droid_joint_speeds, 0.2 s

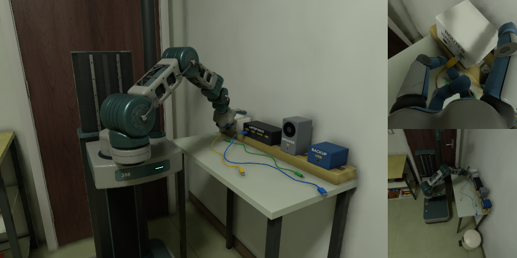R joints 1 -117 52 75 -9 12 113, -97 559 58, -41 52 -75, 91 23 -35, 7, tips 0 -30 160, 118 0 143, 0 -4 148, 24 0 99. Torso joints 551. Base. Camera 929 -157 421, -86 43 -28, 46 89 -1

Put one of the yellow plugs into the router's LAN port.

[-0.05, 0.06, 0.04, -0.06, -0.01, 0.03, 0.00, 1.00, 0.000, 0.000, 0.000, 0.000, 0.000, 0.000, 0.000, 0.000, 0.000, 0.000, 0.000, 0.000, 0.000, 0.000, 0.000, 0.00]
